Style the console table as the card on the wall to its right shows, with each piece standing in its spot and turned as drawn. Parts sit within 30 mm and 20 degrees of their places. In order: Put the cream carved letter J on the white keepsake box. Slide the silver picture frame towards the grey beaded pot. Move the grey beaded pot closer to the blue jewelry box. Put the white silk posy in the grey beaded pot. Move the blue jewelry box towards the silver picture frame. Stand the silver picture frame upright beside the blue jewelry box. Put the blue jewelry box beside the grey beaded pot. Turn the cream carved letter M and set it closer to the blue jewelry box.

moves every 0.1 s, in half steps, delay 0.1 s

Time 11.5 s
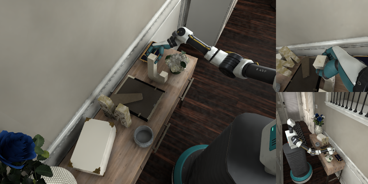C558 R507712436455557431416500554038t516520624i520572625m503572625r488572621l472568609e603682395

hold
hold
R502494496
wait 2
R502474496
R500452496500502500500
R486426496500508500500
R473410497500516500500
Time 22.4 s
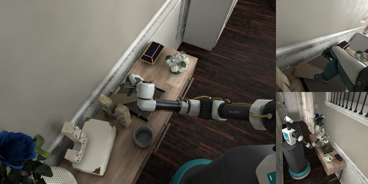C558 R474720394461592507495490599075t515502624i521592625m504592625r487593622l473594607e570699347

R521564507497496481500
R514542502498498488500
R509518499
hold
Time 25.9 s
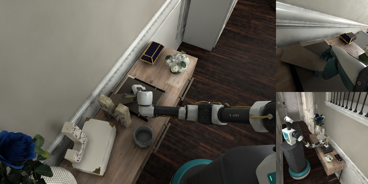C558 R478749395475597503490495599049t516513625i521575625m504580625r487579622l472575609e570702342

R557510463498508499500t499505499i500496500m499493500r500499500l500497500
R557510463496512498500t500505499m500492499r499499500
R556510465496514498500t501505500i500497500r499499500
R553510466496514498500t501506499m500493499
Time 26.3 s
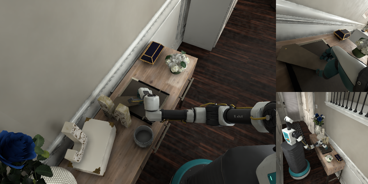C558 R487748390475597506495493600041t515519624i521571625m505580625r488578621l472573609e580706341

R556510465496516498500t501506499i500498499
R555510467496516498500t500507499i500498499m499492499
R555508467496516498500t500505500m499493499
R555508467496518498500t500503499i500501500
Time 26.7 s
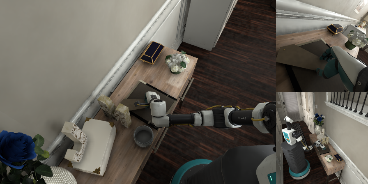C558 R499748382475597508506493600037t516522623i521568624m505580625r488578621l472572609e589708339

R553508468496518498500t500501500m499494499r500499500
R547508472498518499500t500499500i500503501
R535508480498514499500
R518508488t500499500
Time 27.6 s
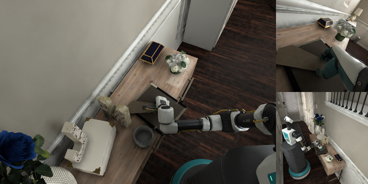C558 R510748376476597511520494598039t516520624i521571625m505578625r488578621l472572609e596711335

R523508481498514499500t499502500
R525508478498514499500
R519508482497512497500
R511508489
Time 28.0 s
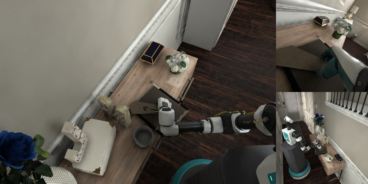C558 R514748373477596513527494596039t516520624i521570625m505578625r488578621l472572609e597712332

R505508493498502499500t500502500
hold
Rt499501500m499495500
R501492498i500501500m499496500l500501500
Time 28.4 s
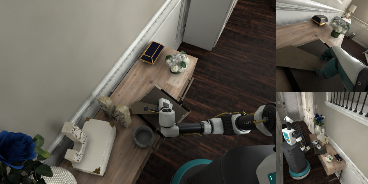C558 R515748372478597513529494595039t516520624i521570625m505579625r488578621l472572609e597712332

R503482497t499499500i500504500m499497499r499500500l500504500
R499472491498498504500t499491501i500511501m500504500r499505500l500512500
R495466485498490510500t500489501i500512501m500507500r500506500l501510500
R490468478497478518500t500488500i500512500m500510500r500508500l500512500
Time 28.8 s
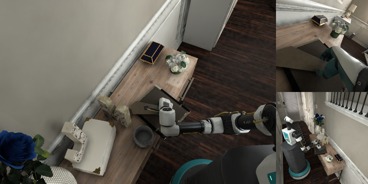C558 R515745372477597512529495596042t515519624i521575625m504577625r487579621l472577610e598712332

R485478470496470524500t500491500i500509500m500509500r500508500l500509499
R481480457494462530500t500492500i500508500m500508500r500507500l500505499
R481476447492456534500t500490500i500510500m500510500r500510500l500508497
R482472438491452533500t500491500i500509500m500508500r500509500l500507497
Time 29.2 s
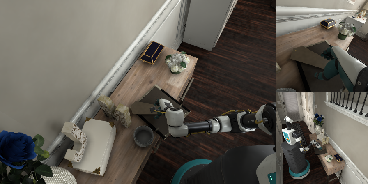C558 R511740365460591502509501600068t515505625i521588626m504589625r487589621l473589609e607711335

R485470433491450531500t500487499i500512499m500512500r500513500l499513495
R488474434493450527500t500490499i500509499m500510500r500510500l500509496
R490480442494450519500t500485494i500515494m500517495r500516496l500512493
R491486453496456514500t500493497i500508496m500509497r500508498l500506496
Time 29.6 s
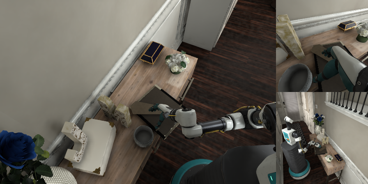C558 R507734351444580479472505596096t515491624i521602625m504602626r487603622l472600604e621707338

R491490466499464513500t500488494i500516490m500515491r500511494l499515489
R493492475500474511500t502488493m500511493r500508494
R496492479499482508500t503489493r500508494
R500492485500488504500t501494495r500506496
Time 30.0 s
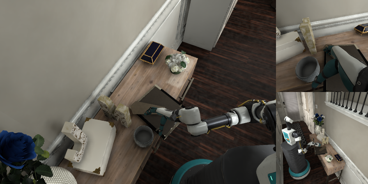C558 R505732343444574463447502585096t515477618i521618616m504618618r487616616l472613596e626703344

R499494493t498498498l500503498
Rt498500500
Rt499500500
hold
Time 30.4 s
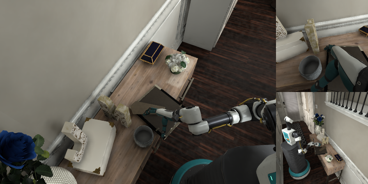C558 R505731341445573460442501582096t516472614i521621614m504622615r487622612l472617592e626701346

hold
hold
R494500498
hold
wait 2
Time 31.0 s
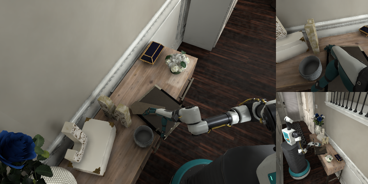C558 R505731341445573460442501582096t515472614i521621614m504622615r487622612l471618591e626702345

R490508492
R482520486
R475532481
R469538476
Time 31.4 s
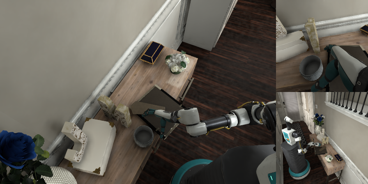C558 R503734340445573460442501582096t515472614i521621614m504622615r487622612l471618591e624705341

R465540475
R467540475
R474534480
R481524483
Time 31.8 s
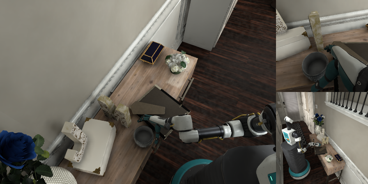C558 R497741336445573460442501582096t515472614i521621614m504622615r487622612l471618591e617711328

R490512492
hold
hold
Rt500503502i500495504m500494504r500494504l500496504
Rt500512507i500489508m500488508r500488508l500491508
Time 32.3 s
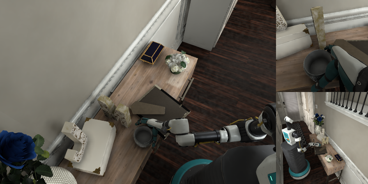C558 R493746333445573460442501582096t515472614i521621614m504622615r487622612l471618591e615713324

Ri500488508m500488508r500488508l500491508
Ri500486507m500488506r500488506l501489508
Rt500502502i500486505m500488503r500488503l501490506
R499496497t500491495i500488503m500488502r500488501l501489507
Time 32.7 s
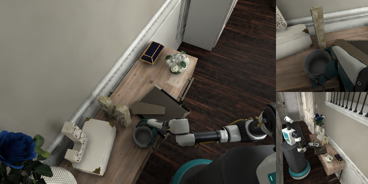C558 R494746333445573460442501582096t515483620i521609623m504609624r487609620l472608600e615713324

Ri500504499m500487501r500488500
Rm500488500r500489500l500497502
R499494497t500513506i500496501m500502500r500498500l500497501
R499478497t500524510i499486503m500503500l500498501
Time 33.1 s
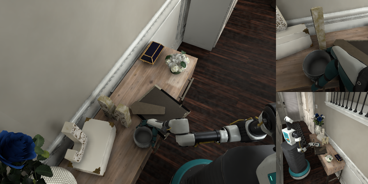C558 R494746333445573460442501582096t515475616i521604625m504596626r487595621l472598606e615713324

R499460497t501528510i499484503m500501500
R500452500t501519505
R500454500t502516504i500485501m500495500r500496500l500496502
R501468498t502514503i500484501m500494500
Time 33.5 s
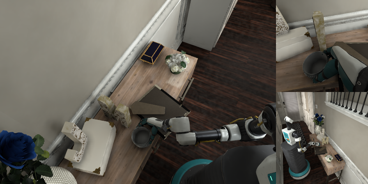C558 R493740333445573460442501582090t514493624i520598626m504597626r487595622l472596607e614713325

hold
Ri500487501m500496500
Rm500497500
R500496500
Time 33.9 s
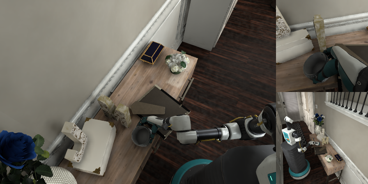C558 R494736333445573460442501582089t514491624i521596626m504594626r487591622l472592608e614712326

R507492514499506502500
R515488530499512502500
R524486551500520500500
R526482572501528498500
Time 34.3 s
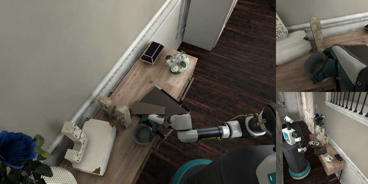C558 R495735337443573462446501584089t514491624i521596626m504595626r487591622l472592608e616711330

R519482584500532500500
R509484588500534500500
R499488591500536500500t501514503
R489488593501536498500
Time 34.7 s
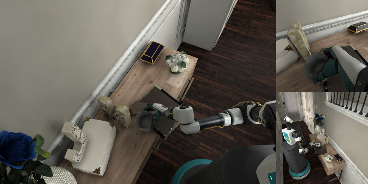C558 R499733355436573476466502594089t514492624i521596626m504595626r487591622l472592608e618705345

R482492594501536498500
R477494592500536500500
R475496591500536500500
R473498591501536498500
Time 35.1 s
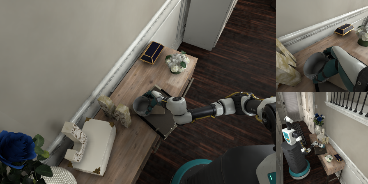C558 R496732376432573493492502600089t513491624i521595626m504595626r487591622l472592608e611700354

R471502590503536499500
R474506587503536499500
R480508583500536500500
R485510583500536500500
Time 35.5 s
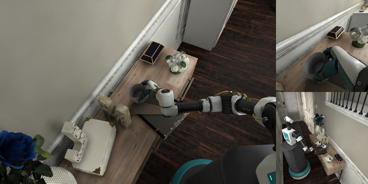C558 R490732395433574509515502599088t513492624i521595626m504595626r487591622l472592608e597701354

R494514582501536498500
R501518574501534498500
R505526554500528500500
R506536533500518500500
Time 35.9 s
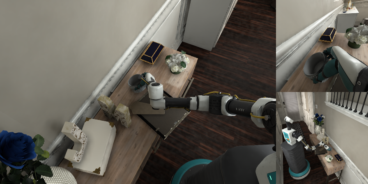C558 R488737416439574528544501590088t513492624i521595626m504595626r487591622l472592608e583699353

R505538513
R504532502t502510502i500490500r500499500
R503518499500502500500t501503501i500497500m500501500r500499500
Rt499498499i499502500m500503500r500501500l500501500
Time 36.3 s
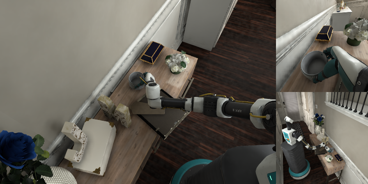C558 R489744421441574533551501586086t514492624i522595626m504592626r487591622l472592608e577699350

Rt498497499i499503501m500506500r500504500l500503499
R499500497t499495498m500507500r500507500l500505498
Rt500486493i500518493m500519495r500523495l500517490
Rt501481490i500520491m500521492r500525492l500521486
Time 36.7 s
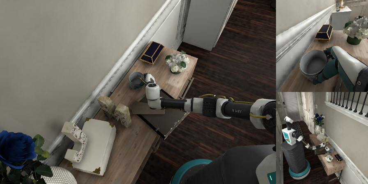C558 R489746422442574533551502586094t514489623i521598626m504598626r487594622l472595607e576700350

Rt501487492i500517491
Rt498494496i500510494m500510494r500511494
Rt500500498i500505496
Rt501500500
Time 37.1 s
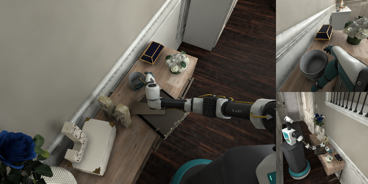C558 R489745421442574534551502586096t514472614i521618617m504619618r487619614l473612596e576700349

Rl499504497
hold
Rl499504497
Rl499504497
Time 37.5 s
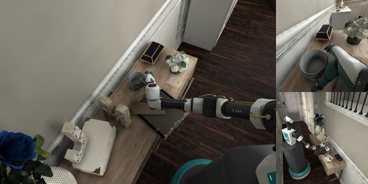C558 R489745421442574533551502586096t515472614i521621614m503621616r487622612l473614595e576700349

hold
hold
R503494499
hold
R503494499
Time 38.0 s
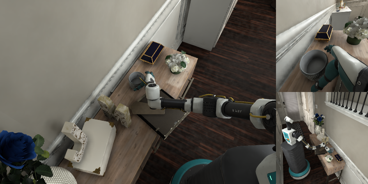C558 R489745421442574533551502586096t515472614i521621614m503621616r487622612l472617592e576700350

hold
hold
hold
R512484492
R523470486
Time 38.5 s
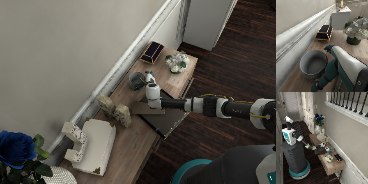C558 R490745421442574533551502586096t515472614i521621614m503621616r487622612l472617592e577700350

R535454480
R541442474t500499499i500501499m501501499r500501499l499502498
R533438468498494499500
R511442463496488498500t500497497i500503497m500504497r500503497l499504496
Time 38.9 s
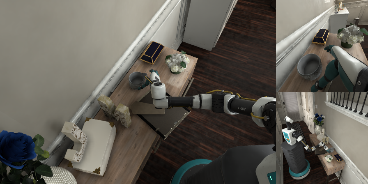C558 R497735417442574533551502586096t515471614i521621614m504622615r487622612l472617592e588699355

R469448455493474497500i500503498m500503498r500503498
R429456446489460495500t500497497i500505497m500504496r500505497l499504495
R412458441487452495500t500498498
R413460438486450496500t500496496i500504496m500504496r500504496l499504496
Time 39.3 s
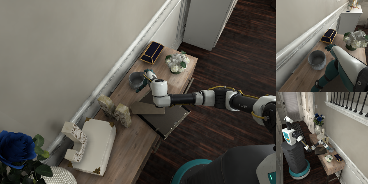C558 R490726408438577518535505594096t515468611i521625611m504625613r487626609l471621589e590696359

R426464439486450498500
R443470446485454500500t500497497i500503497m500503498r500503497
R460480455487462501500l499503496
R474490463487470501500
